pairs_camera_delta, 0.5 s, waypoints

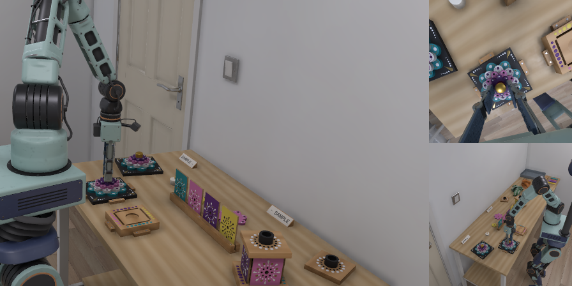R -350 96 1609, -12 94 33, 29 35 -89, 36. Base. Camera 723, 10 -94 -33

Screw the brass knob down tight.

position x=+0 y=-1 z=+1 rotation rx=+7.2 ry=-59.5 rz=-20.7 | base forward=+0 left=+0 turn_left=+0.0
